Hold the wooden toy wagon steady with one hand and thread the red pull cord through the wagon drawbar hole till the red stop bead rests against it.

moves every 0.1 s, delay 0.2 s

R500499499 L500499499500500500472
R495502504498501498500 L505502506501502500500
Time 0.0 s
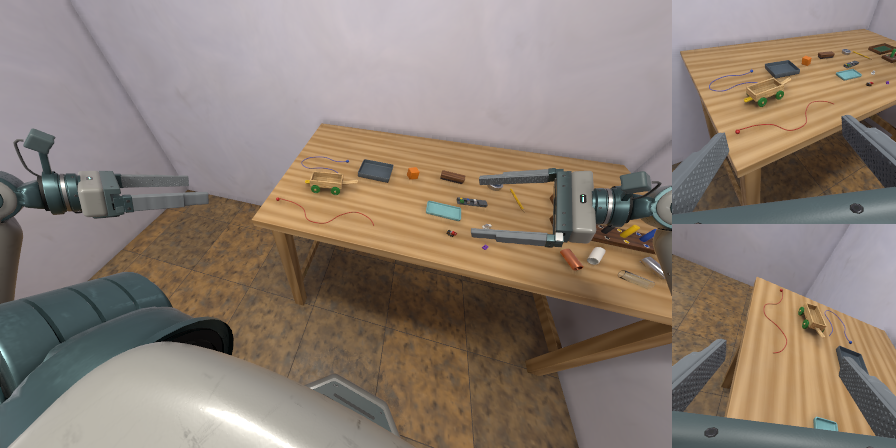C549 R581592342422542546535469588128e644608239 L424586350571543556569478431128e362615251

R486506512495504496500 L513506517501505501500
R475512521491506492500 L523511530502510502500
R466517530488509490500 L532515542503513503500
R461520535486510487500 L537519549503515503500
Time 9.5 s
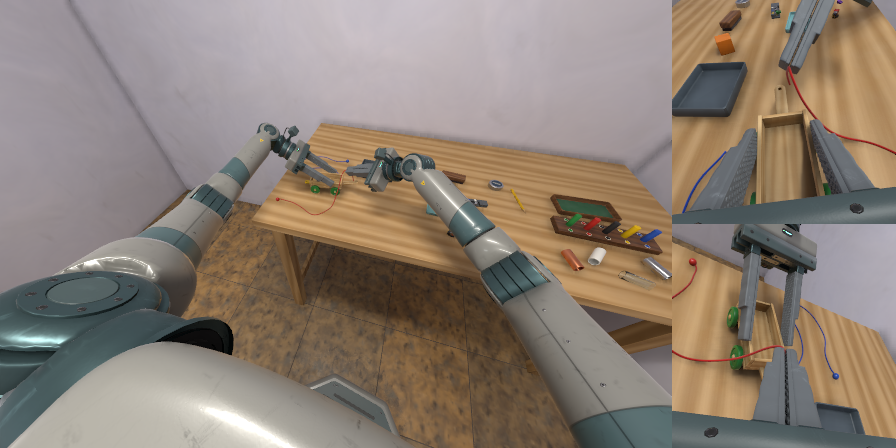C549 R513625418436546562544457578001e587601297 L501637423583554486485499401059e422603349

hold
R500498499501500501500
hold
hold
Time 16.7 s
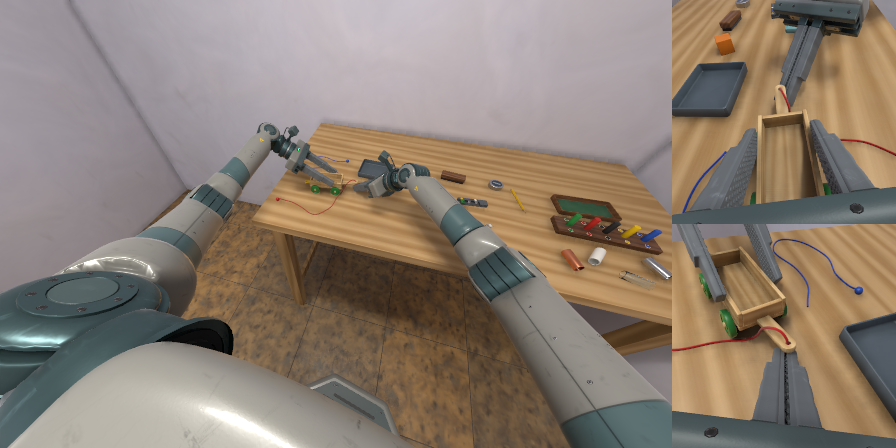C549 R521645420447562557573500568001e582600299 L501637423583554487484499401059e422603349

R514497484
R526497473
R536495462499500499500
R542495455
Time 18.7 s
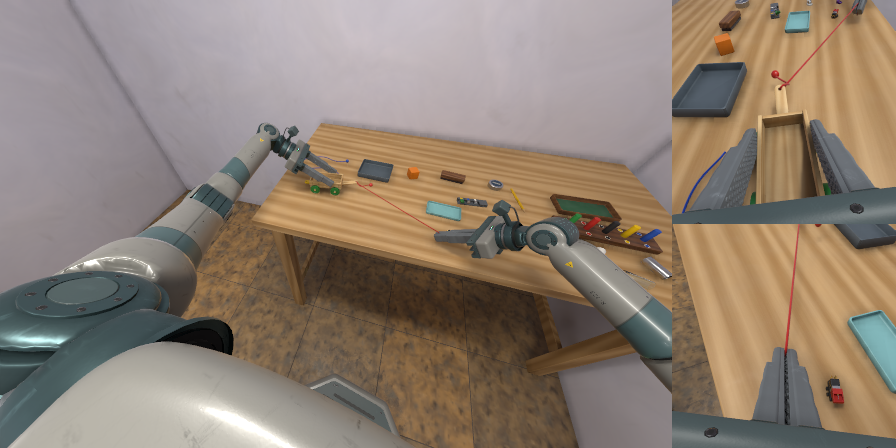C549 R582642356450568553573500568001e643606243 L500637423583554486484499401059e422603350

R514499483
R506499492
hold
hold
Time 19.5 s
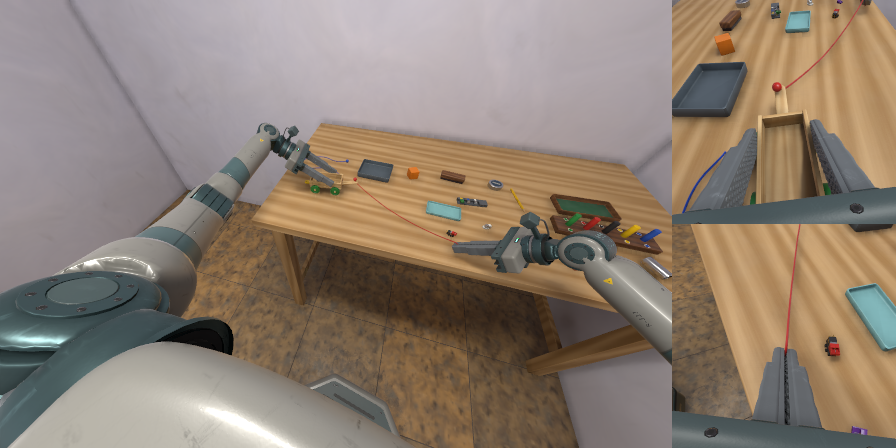C549 R590642348450569552572500569001e649603231 L500637423583554487485499401059e422603350

R502499497
R503499495
R504499495
R504499494
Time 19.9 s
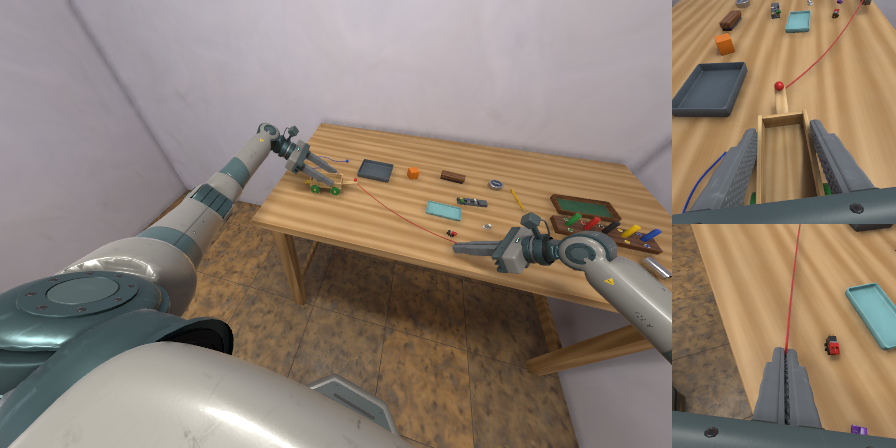C549 R590642347450569552572500569001e649603231 L500637423583554487485499401059e422603350

R505500494
R505500494
R505500494
R505499494
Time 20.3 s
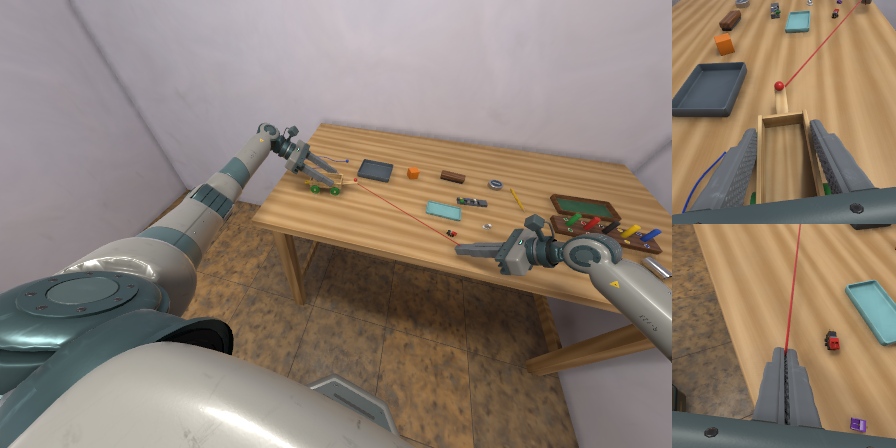C549 R591642346450569552572500569001e649602230 L500637423583554486484499401059e422603350

R499499500 L500499499500500500500
R498499501
hold
hold
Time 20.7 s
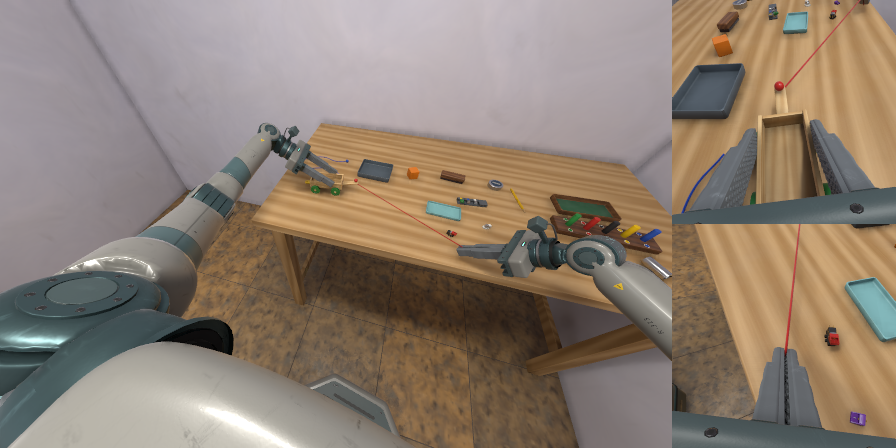C549 R592642345450569552572500569001e650602228 L501637423583554485483499401059e422603350

hold
hold
R496500503
R492502507
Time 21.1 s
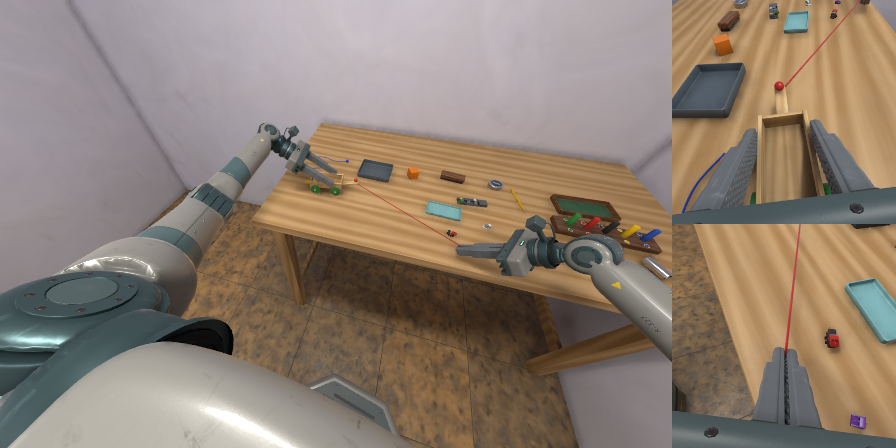C549 R592642346450569552572500569001e650602229 L501637423583554486484499401059e422603350

R490507509
R491511508500500500534 L500499499500500500533
R495510505
hold
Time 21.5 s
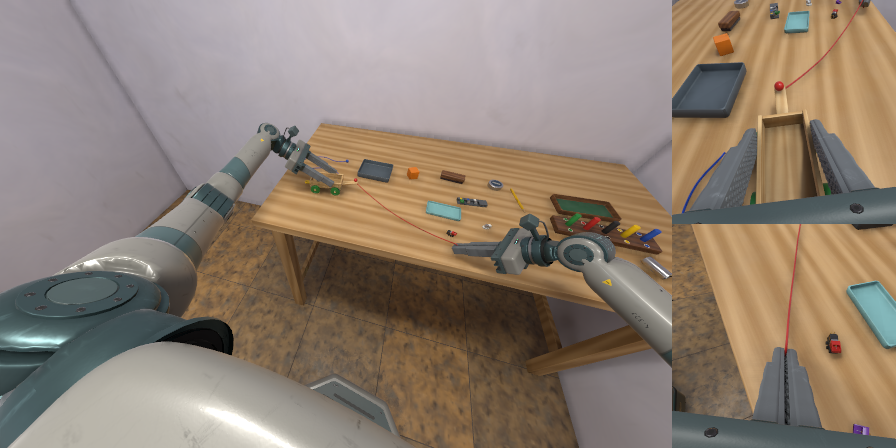C549 R590644348450569552572500569001e649603231 L501637423583554486484499401059e422603350

L500498498
R499498499 L499496498
R500489498 L495487499
R501477497 L491477500
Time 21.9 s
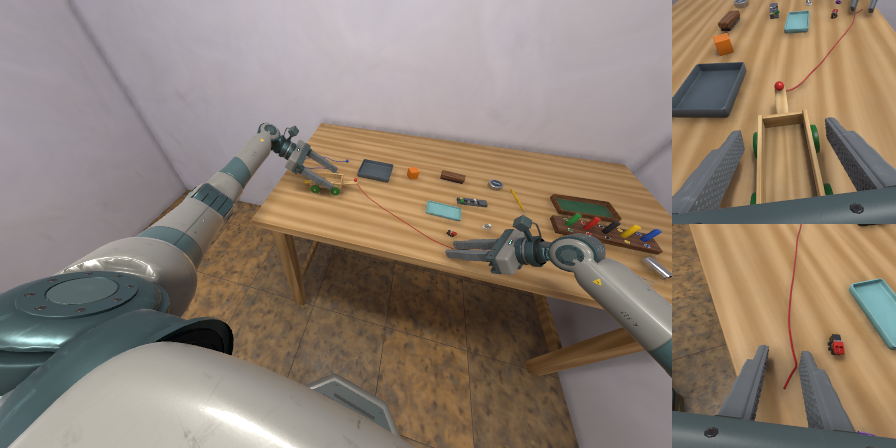C549 R589646349450569552572500569035e647605232 L501637423583554486484499401092e422603350

R504465495 L482466502
R507457492 L473460502
R509453489 L465458504
R511453487 L463460504
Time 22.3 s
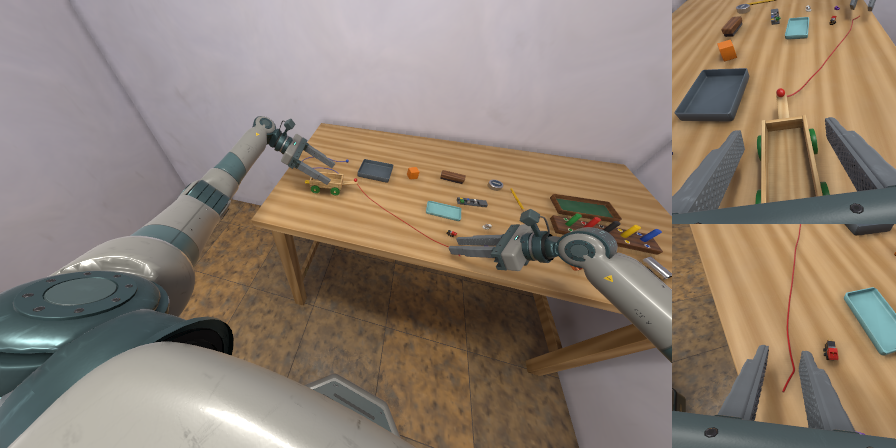C549 R590639348450569552572500569035e648603232 L497630424583554486484499401092e420601351

R510459488 L467466504
R509468490 L474474502
R505480493 L483483501
R503490496
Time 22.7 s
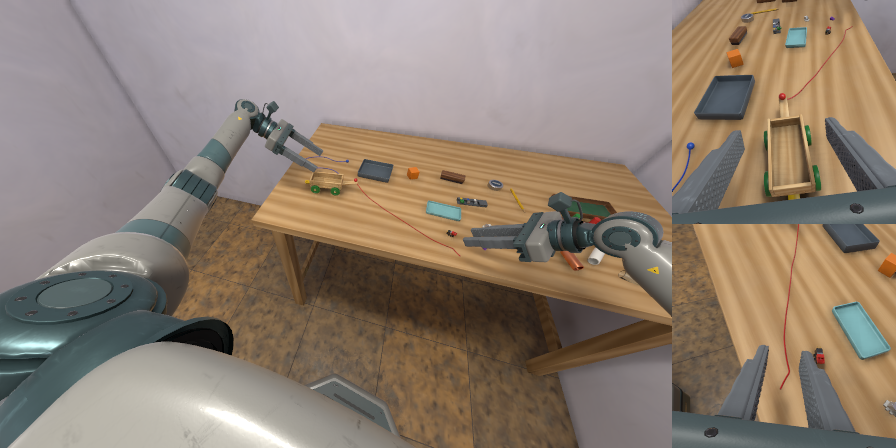C549 R593625345450569552572500569035e652596231 L486618426583554486484499401092e414594352

hold
hold
hold
hold
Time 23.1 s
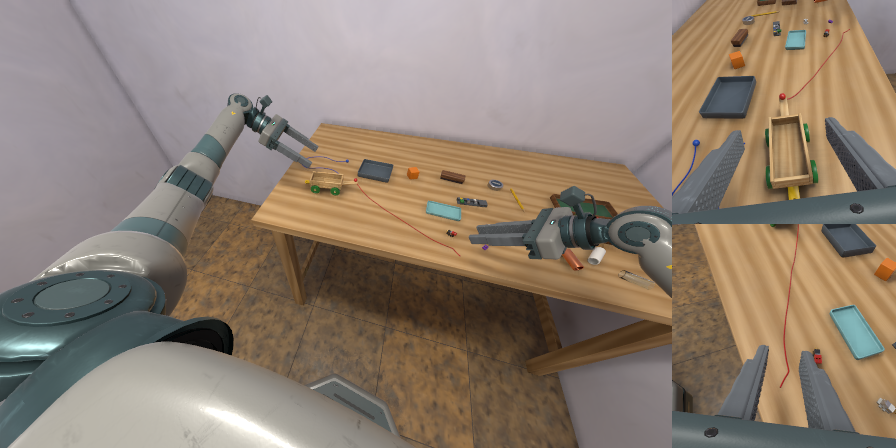C549 R594622344450569552572500569035e654593230 L483615426583554486484499401092e412592352

hold
hold
hold
hold
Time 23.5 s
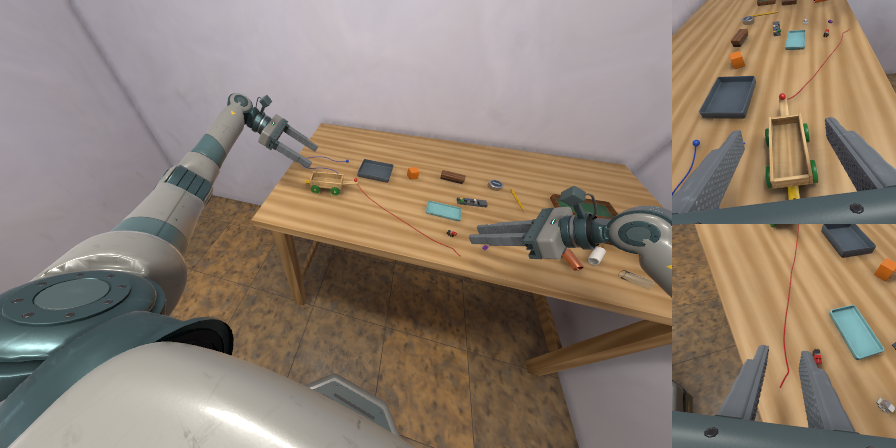C549 R594622344450569552572500569035e654593230 L483615426583554486484499401092e412592352

hold
hold
hold
hold
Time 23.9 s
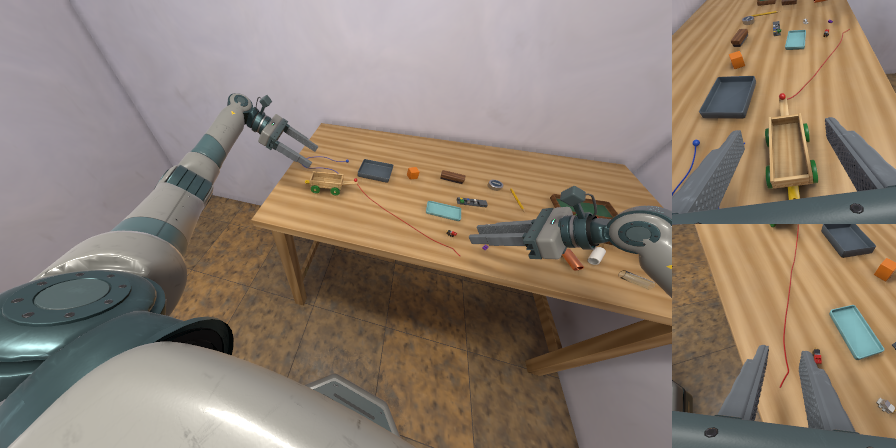C549 R594622344450569552572500569035e654593230 L483615426583554486484499401092e412592352

done
